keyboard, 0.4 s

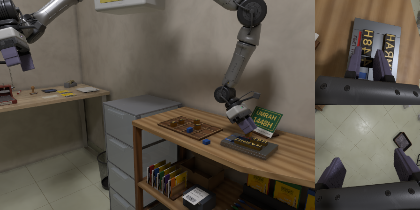R -441 57 733, 29 94 -19, 15 -24 -96, 94. L 372 327 850, 49 72 -50, -71 0 -70, 25. Camera 1260, 0 26 97, 100 0 0

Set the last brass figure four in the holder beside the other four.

L> d1 f16 w1 x25
